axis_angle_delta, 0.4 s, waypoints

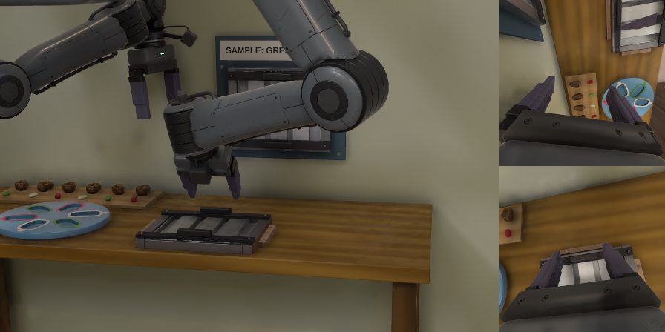R 334 -167 71, 64 0 -76, 0 -100 0, 73. L 463 -22 200, -1 -11 -99, -95 31 -3, 94. Camera -1105 -565 460, 95 22 -23, 22 -98 -2

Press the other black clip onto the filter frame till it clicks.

right position: -1.4 0.0 1.7; rotation: -0.02 1.00 -0.02 2.4
left position: 0.0 0.0 0.0
